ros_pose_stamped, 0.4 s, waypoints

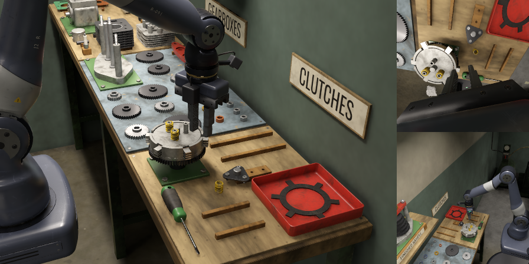R 467 18 150, -1 0 -100, 46 -89 -1, 28. Base. Camera 83 -880 715, 33 79 -51, 92 -39 0
pose: {position: {x: 0.4671, y: 0.0177, z: 0.1496}, orientation: {x: -0.972, y: -0.237, z: 0.006, w: 0.002}}
gripper: {position: 0.0280}
base: {forward: 0.0000, left: 0.0000, turn_left: 0.000}

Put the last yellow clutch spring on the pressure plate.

pose: {position: {x: 0.4938, y: -0.0259, z: 0.0727}, orientation: {x: -1.000, y: -0.011, z: 0.004, w: 0.000}}
